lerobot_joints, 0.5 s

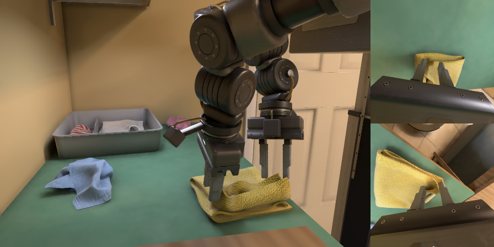R joints 74 -17 -109 91 -60 -25 141, 338 176 60, 8 31 -95, -79 60 13, 33. L joints 74 39 -99 99 -59 -8 -33, 488 211 57, 1 -26 -97, 2 -96 26, 30. Torso joints 783. Base. Camera 617 674 301, -16 -96 -24, -99 16 0
{"right_j1.pos": 73.6, "right_j2.pos": -16.8, "right_j3.pos": -108.5, "right_j4.pos": 91.1, "right_j5.pos": -59.5, "right_j6.pos": -25.0, "right_j7.pos": 141.2, "right_grip.pos": 30, "left_j1.pos": 73.8, "left_j2.pos": 38.9, "left_j3.pos": -99.3, "left_j4.pos": 99.1, "left_j5.pos": -59.2, "left_j6.pos": -7.8, "left_j7.pos": -32.8, "left_grip.pos": 27, "t1.pos": 783.1, "forward.pos": 0.0, "left.pos": 0.0, "turn_left.pos": 0.0}

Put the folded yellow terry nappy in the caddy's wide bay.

{"right_j1.pos": 78.6, "right_j2.pos": -17.9, "right_j3.pos": -104.5, "right_j4.pos": 94.9, "right_j5.pos": -64.8, "right_j6.pos": -22.2, "right_j7.pos": 142.8, "right_grip.pos": 34, "left_j1.pos": 80.1, "left_j2.pos": 41.3, "left_j3.pos": -100.3, "left_j4.pos": 104.0, "left_j5.pos": -66.5, "left_j6.pos": -6.4, "left_j7.pos": -28.3, "left_grip.pos": 27, "t1.pos": 782.9, "forward.pos": 0.0, "left.pos": 0.0, "turn_left.pos": 0.0}
